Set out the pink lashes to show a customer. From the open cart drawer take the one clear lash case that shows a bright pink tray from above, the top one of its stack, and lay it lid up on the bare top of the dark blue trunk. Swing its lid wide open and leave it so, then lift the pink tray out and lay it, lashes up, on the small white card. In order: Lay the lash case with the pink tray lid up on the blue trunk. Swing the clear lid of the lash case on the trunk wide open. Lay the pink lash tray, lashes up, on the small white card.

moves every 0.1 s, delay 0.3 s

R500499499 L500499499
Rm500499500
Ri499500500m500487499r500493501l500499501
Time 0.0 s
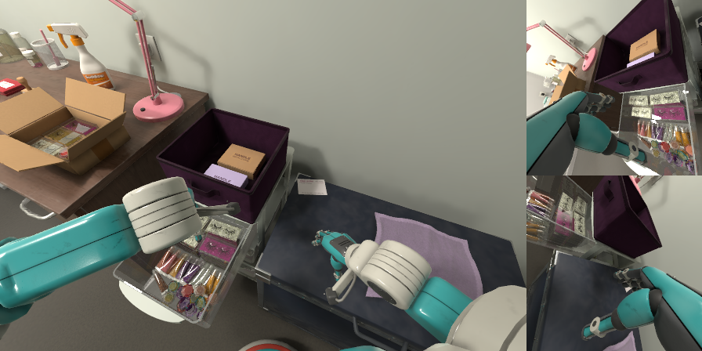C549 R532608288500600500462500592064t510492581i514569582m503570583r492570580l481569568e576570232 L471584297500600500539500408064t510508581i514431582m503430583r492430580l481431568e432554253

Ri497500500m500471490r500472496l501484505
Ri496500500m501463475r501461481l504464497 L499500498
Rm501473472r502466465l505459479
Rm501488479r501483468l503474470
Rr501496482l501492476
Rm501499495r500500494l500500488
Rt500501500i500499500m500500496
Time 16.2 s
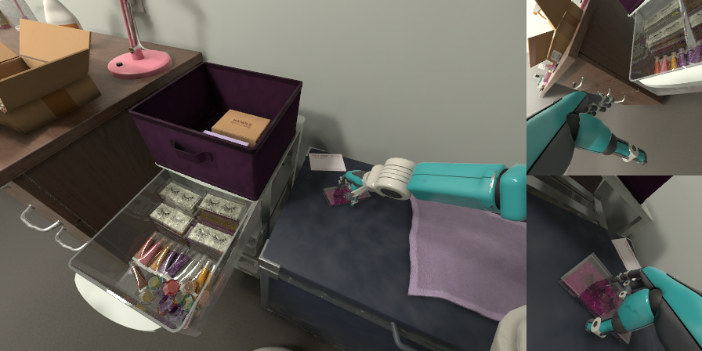C549 R550608335499600500478500598038t509498582i510564583m504529549r494527542l486526538e575541279 L409581259500600500539499408064t510508581i514431582m503430583r492430580l481431568e414521194

hold
hold
R499500499
R498499499
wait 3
Rt501506500i500495500
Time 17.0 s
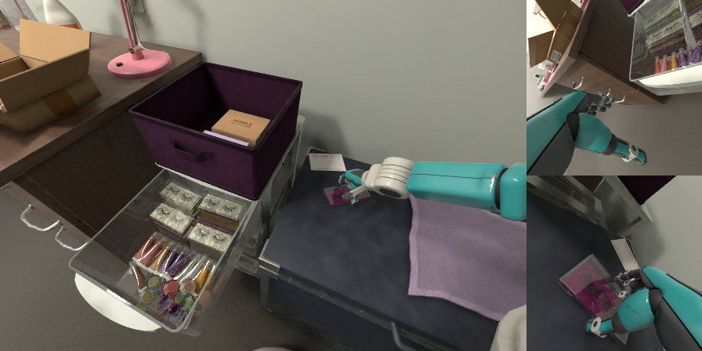C549 R550608335499600500478500598038t509498582i510564583m504529549r494527544l486525539e575541279 L409581259500600500539499408064t510508581i514431582m503430583r492430580l481431568e414521194

hold
Ri500495500
Rt500502500i500498500
Rt500506500i500494500m500500499r500500499
Rt500508500i500492500m500500498r500500498l501500498
R501500499504500500500t500509500i500492500
R503499498510500502500t500509500m500500498r500500498
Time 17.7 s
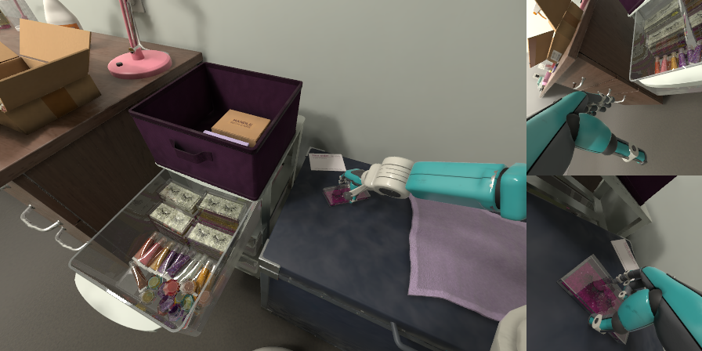C549 R550608335499600500478500598029t510504582i510557583m504529549r494527543l486525539e575541279 L409581259500600500539499408064t510508581i514431582m503430583r492430580l481431568e414521194

R504498497515500503500i501494500m500500498l500500499
R503498497517500504500t500507500i501495500m500500498r499500498
R501498497518500504500t499506500i500496500m500500498l500501499
R501497497518500504500t500504500i500499500m500500499
R501497497518500504500t500503500m500500501r500500501
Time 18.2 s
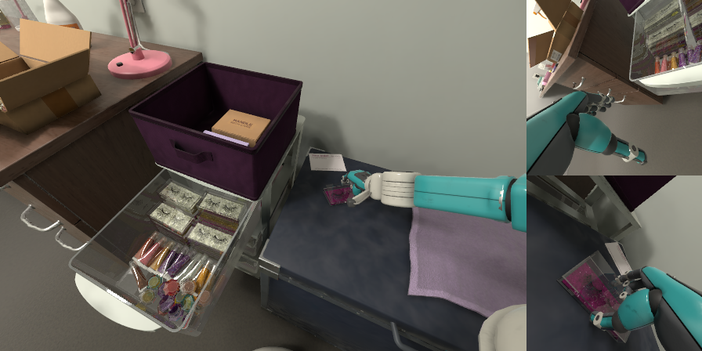C549 R551607335496598519479481596025t510506582i510554583m504529546r494527541l486525537e578543276 L409581259500600500539499408064t510508581i514431582m503430583r492430580l481431568e414521194

R500497497518500505500t500502500i500501500l500500501
R500497497518499505500m500500502
R501497497518499504500r500500501e497508501
R501497496518500504500i500499500r500500501l500500501
R500497496518500504500t500503500i500497500
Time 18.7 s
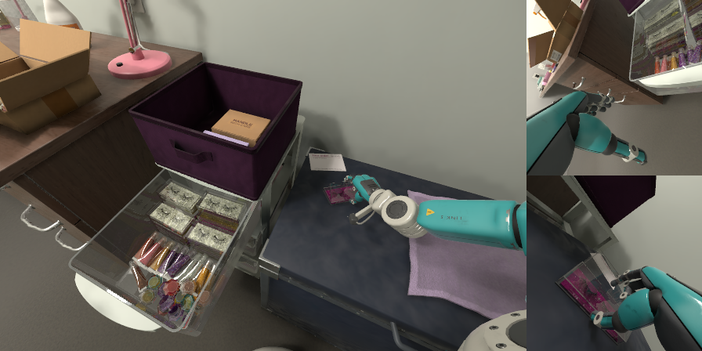C549 R551606335489587549481450585026t510506582i510555583m504529546r493527541l486526537e579546272 L409581259500600500538499408064t510508581i514431582m503430583r492430580l481431568e414521194

R501498496518500504500
R501498496517500504500
R500498496514500504500i500499500
hold
Rt500499500i500501500m500500501
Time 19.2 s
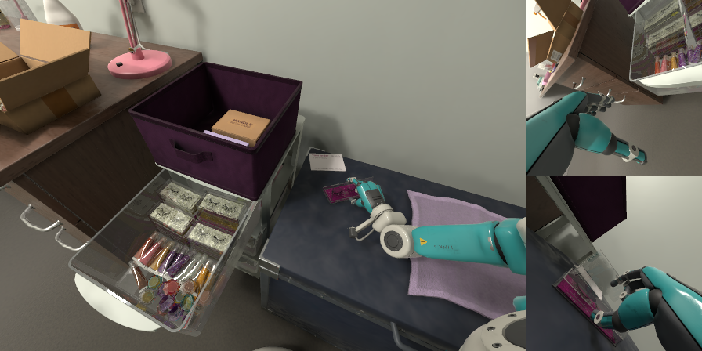C549 R551604333483565574486424564024t510507582i510554583m504529547r493527542l486526538e576552272 L409581259500600500539499408064t510508581i514431582m503430583r492430580l481431568e414521194

Rr500500501
hold
R501498500t500498500i500501500m500500502r500500501l500500501
R500495500497500499500i500501500r500500501
R500491501492500498500m500500501
R500487502486500497500
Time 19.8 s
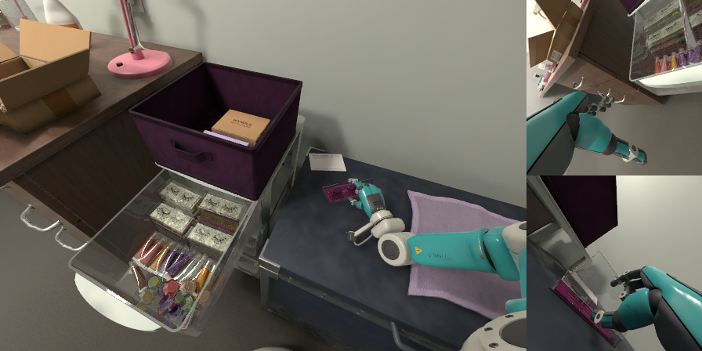C549 R551603333482561577487421559025t510507582i510555583m504529549r493527543l486526539e576554272 L409581259500600500539499408064t510508581i514431582m503430583r492430580l481431568e414521194

R500485503483500496500
R499484504482500495500
R499485505481500495500
R499486507479500495500
R498489508479500495500
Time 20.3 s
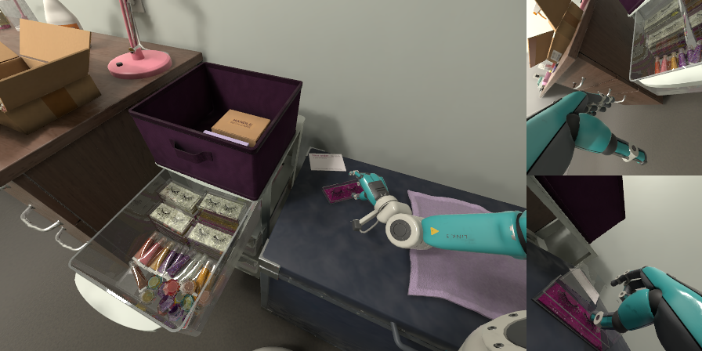C549 R551598334487579560483438577026t510506582i510555583m504529549r493527543l485526539e580542272 L409581259500600500539499408064t510508581i514431582m503430583r492430580l481431568e414521194

R497493509481500496500
R498495509483500497500
R498497510484500497500
R497500511482500496500
R496503510480500496500
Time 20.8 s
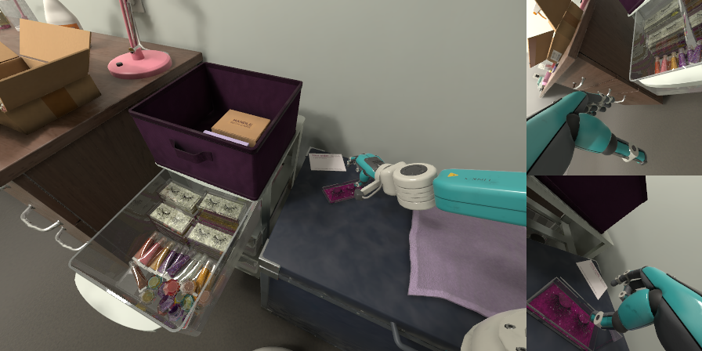C549 R550593339494596527479473594026t510506582i510555583m504529549r493527543l485526539e580538273 L409581259500600500539499408064t510508581i514431582m503430583r492430580l481431568e414521194

R496502505486499497500
hold
hold
hold
hold
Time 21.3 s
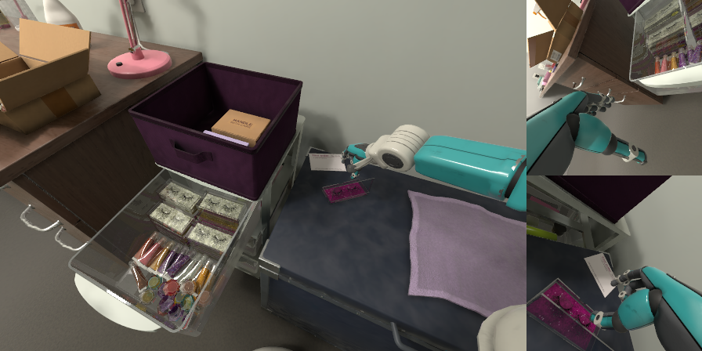C549 R549594342499600505478495597026t510506582i510555583m504529549r493527543l485526539e576541278 L409581259500600499539499408064t510508581i514431582m503430583r492430580l481431568e414521194

R501504501493498498500t500505500i500494500
R502508503486496497500t500511500i500488500
R500512501484496497500t500511500i500488500
R500515498487498497500t500510500i500495500
R501517496493500498500t500505500i500495500
R502517495t500502499i500497499
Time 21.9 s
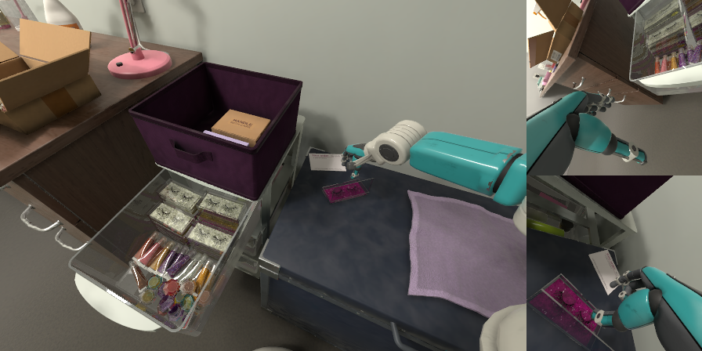C549 R550596343502600492475508596016t510513583i510547583m504529549r493527543l485526539e572543282 L409581259500600500539499408064t510508581i514431582m503430583r492430580l481431568e414521194

R501516495t500507498i501491498m500500499r500500499l501500499
R501514496t500504499i500497499m500500499r500499500l501500500
R501510498t501507498i501495498m500500498r500500499l501500499
R500507498i500497499m500500498r500500498l500500498
Rt499497501i499504501m500500501r500500501l500500501
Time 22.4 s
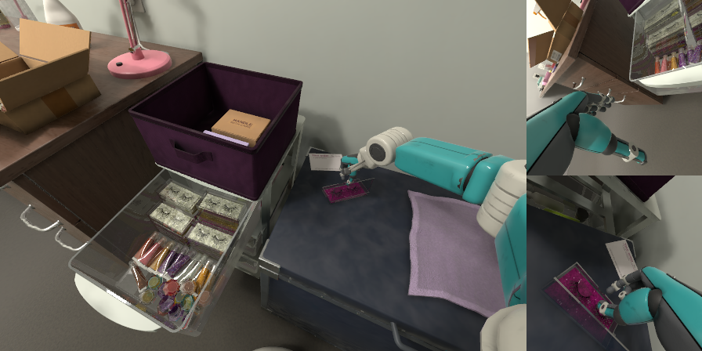C549 R550605341504598483475517595002t510522581i511538582m504529549r493527543l486526539e570547283 L409581259500600500539499408064t510508581i514431582m503430583r492430580l481431568e414521194

Rt499495502i499505502l500500501
Rr500500501
hold
R500500498t500493500i499508501
R501499496498500499500t500485500i500519500
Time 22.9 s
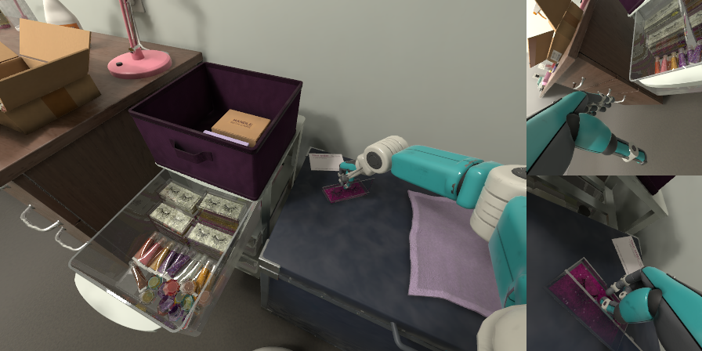C549 R550608341504598483475517595003t510522582i510539582m504529549r493526544l486526539e569548283 L409581259500600500539499408064t510508581i514431582m503430583r492430580l481431568e414521194

R502498493496500499500i500522499
R502498491496500499500i500522499
R502498492496500499500i500517498
R501499494t500494500i500514498
Rt500491500
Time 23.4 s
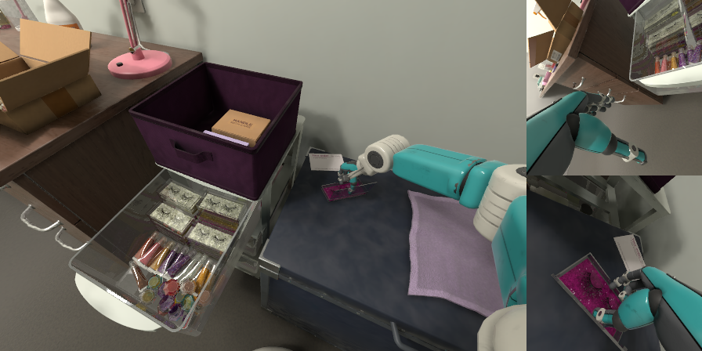C549 R551607339505598479475521594020t510511582i510553582m504529549r493526543l486526539e570547283 L409581259500600500539499408064t510508581i514431582m503430583r492430580l481431568e414521194

Rt500489500i500509499
Rt500488500i499508499
R500500499t500489500i499505500
R500495500502502500500t500489501i499503501
R500491500503507500500t500492501i499499501
R498493500504518499500t500506500i500490501
R497497500505530498500t501512499i501487500m500500498r500500498l500500499
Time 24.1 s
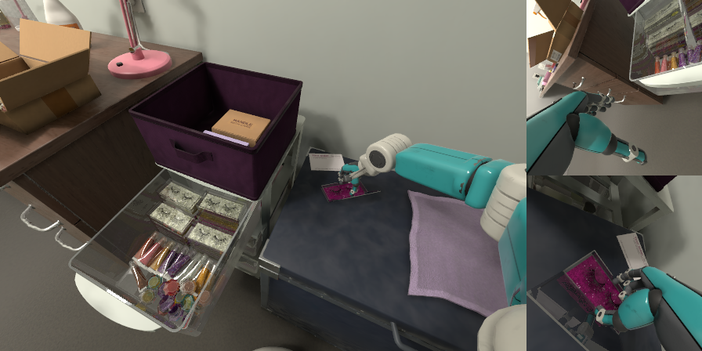C549 R551607337506597477475523594023t510511581i510559582m504529549r493526543l486526539e571546282 L409581259500600500539499408064t510508581i514431582m503430583r492430580l481431568e414521194

R496500501505536497500t500503500i501495500m500500501r500500501l500500501
R495500501506537497500m500500501r500500501l500500501
R495500500506537497500m500500501
R496500500505537497500e485508510
R495500500505537497500e481508512
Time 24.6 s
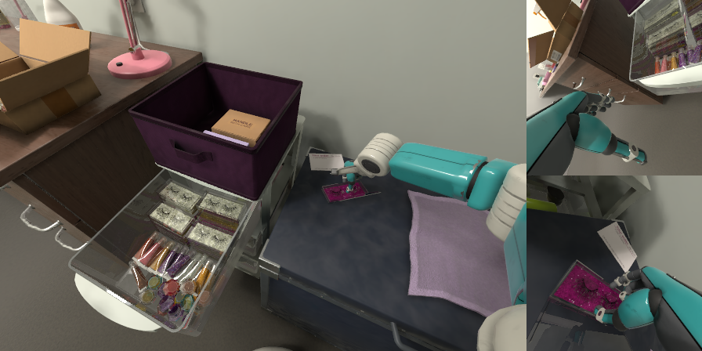C549 R549605338500599485526515595020t510511582i510552583m504529549r493526543l486526539e570547283 L409581259500600500539499408064t510508581i514431582m503430583r492430580l481431568e414521194

R495500500505537497500e479510512
R495500500505537497500e476511512
R496500500505537497500
R495500500505537497500
R495501499504534497500
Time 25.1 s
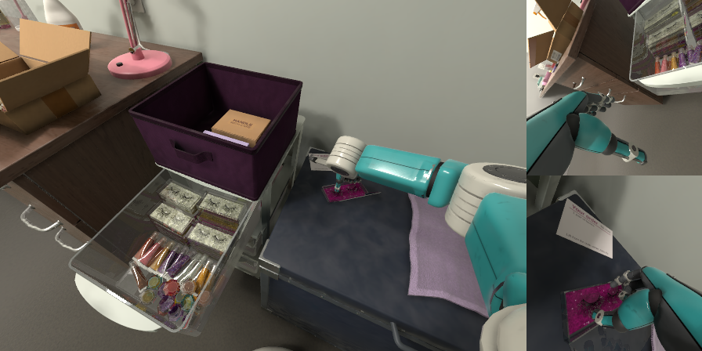C549 R547605339499600494577505564022t510509582i510553583m504529549r493526544l486526540e561552288 L409581259500600499539499408064t510508581i514431582m503430583r492430580l481431568e414521194

R497502499503521498500
R500503499501508499500
hold
hold
hold
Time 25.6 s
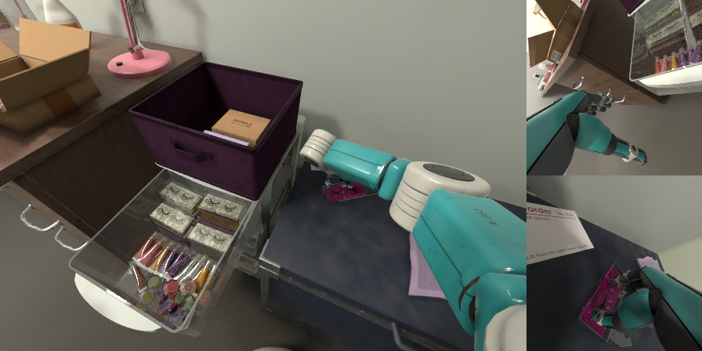C549 R547607337502600501599498517022t510509582i510553583m504529549r493526544l486526540e553556289 L412581254500600500540499408064t510508581i514431582m503430583r492430580l481431568e419522190

hold
hold
R501499499
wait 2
R501502499
R501506499
R501506499
R501504498
